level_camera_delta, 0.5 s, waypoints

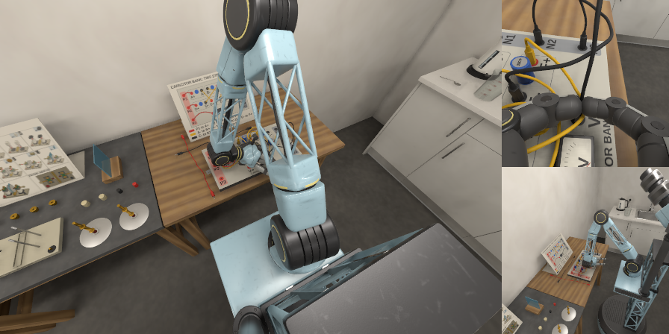R 91 721 561, 79 50 36, 45 -8 -89, 0, tips 0 -15 157, 30 126 155, 0 5 159, -30 126 155. Base. Camera 789, 0 83 56, 100 0 0

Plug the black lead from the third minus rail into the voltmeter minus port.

R506509502498500499500t500508497m500487494r500499501 B500500500
